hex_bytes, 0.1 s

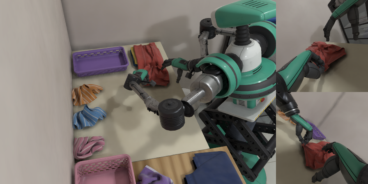R 177 935 1108, -32 92 24, -72 -40 57, 96, tips 16 -9 124, 21 100 125, 4 103 125, -13 103 121, -28 102 103. L 44 979 1085, 21 93 31, -21 35 -91, 0, tips 14 -47 121, 21 -56 125, 4 -56 125, -12 -50 122, -28 -53 109. Base. Camera 1772, 0 69 72, 100 0 0

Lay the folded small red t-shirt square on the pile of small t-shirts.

80F8038497F981D82B3707FE8398017FF7B58018007BC8008007BB8008037C88188067D97C280C81B82FFF3800800800800800800800800800800800800800800800800800800
